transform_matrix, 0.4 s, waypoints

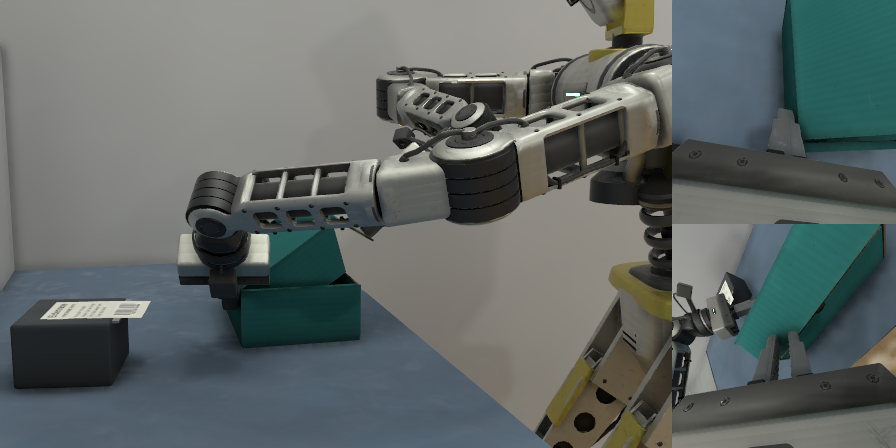R 407 56 147, 74 19 -64, -26 -80 -54, 14. L 594 141 59, 5 -70 -71, -100 -7 -1, 0. Base. Camera 431 1190 329, 2 -99 -16, -100 -2 0
right matrix: 0.616 -0.258 0.744 0.407 -0.568 -0.801 0.192 0.056 0.546 -0.541 -0.640 0.147; gripper: 0.014
left matrix: 0.042 -0.998 0.052 0.594 -0.707 -0.066 -0.704 0.141 0.706 -0.007 -0.708 0.059; gripper: 0.000
base: 0.000 0.000 0.000

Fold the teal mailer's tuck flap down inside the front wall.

right matrix: 0.617 -0.250 0.746 0.430 -0.565 -0.801 0.199 0.061 0.548 -0.544 -0.636 0.120
left matrix: 0.039 -0.998 0.043 0.591 -0.706 -0.058 -0.705 0.138 0.707 -0.003 -0.708 0.057
